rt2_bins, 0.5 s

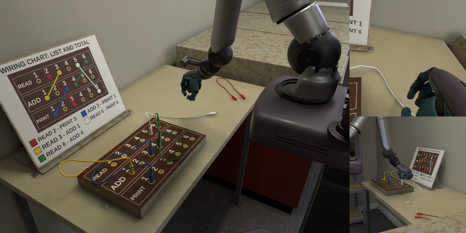R 447 -81 122, 12 15 -98, 81 -59 1, 7, tips 18 31 106, 18 63 108, 7 44 74, -10 40 66, -21 39 60. Base. Camera 4 734 612, 44 -73 -52, -85 -52 0

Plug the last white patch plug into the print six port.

0 109 78 126 70 172 109 236 128 128 128 128 128 128 128 128 128 128 128 128 128 128 128 128 128 128
